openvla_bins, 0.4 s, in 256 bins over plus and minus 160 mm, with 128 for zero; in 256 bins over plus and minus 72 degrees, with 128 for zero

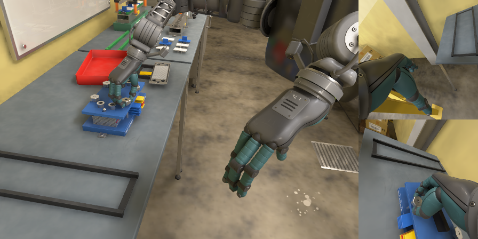R -172 -61 876, -4 82 56, -74 36 -57, 20, tips 13 29 124, 25 66 125, 5 63 125, -10 41 58. L 128 76 444, -6 83 56, 85 -26 46, 96, tips 15 12 123, 21 -106 124, 4 -106 125, -12 -107 122. Base. Camera 533, 5 -83 -56

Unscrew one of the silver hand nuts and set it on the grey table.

127 127 128 130 80 97 11 128 128 128 128 127 128 128 128 128 128 129 128 128 128 128 128 128 128 255 128 128 128 128 128 128 128 128 128 128 128 128 128 128 128
